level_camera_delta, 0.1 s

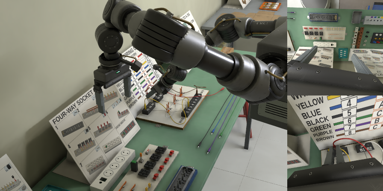R -15 894 1593, -63 71 31, 45 0 90, 8. L -116 569 984, 0 100 0, -62 0 -78, 110. Base. Camera 998, -2 49 87, 100 5 0

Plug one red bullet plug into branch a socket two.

R500518500500500500492 L500500500 B500500500
